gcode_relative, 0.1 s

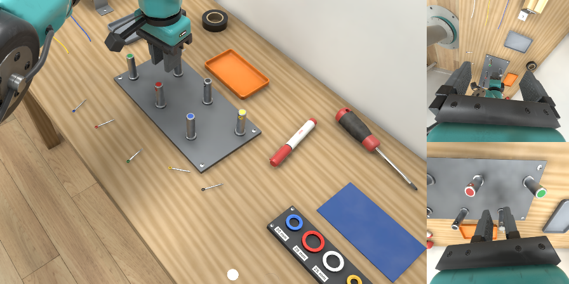R 726 164 77, 0 -1 -100, -23 97 -1, 24. L 674 358 296, 0 1 -100, 99 17 0, 94. Camera 408 -373 645, 38 45 -81, 79 -61 2

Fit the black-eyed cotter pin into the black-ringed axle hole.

T1 G91 G1 X-9.7 Y-14.7 Z4.8 A0.0 B-0.1 C-1.4 S23.5
T2 G91 G1 X0.0 Y0.1 Z0.0
